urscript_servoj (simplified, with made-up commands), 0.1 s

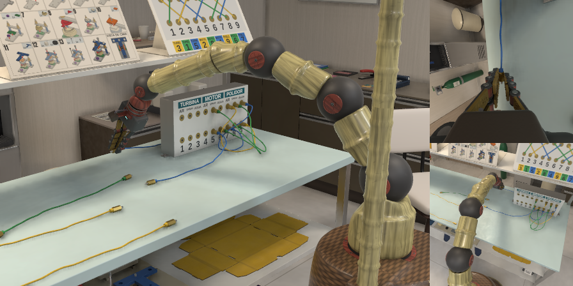R joints -9 35 22 56 -13 32 111, 923 110 875, 58 -3 -81, -81 4 -58, 11. Torso joints 26. Base. Camera -499 1280 1467, 62 -73 -30, -76 -65 0
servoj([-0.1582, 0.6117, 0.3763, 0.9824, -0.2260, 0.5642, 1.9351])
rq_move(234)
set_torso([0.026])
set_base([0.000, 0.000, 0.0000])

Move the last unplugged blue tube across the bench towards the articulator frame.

servoj([-0.2163, 0.5338, 0.4038, 1.0571, -0.2169, 0.5584, 1.9283])
rq_move(255)
set_base([0.000, 0.000, -0.0001])
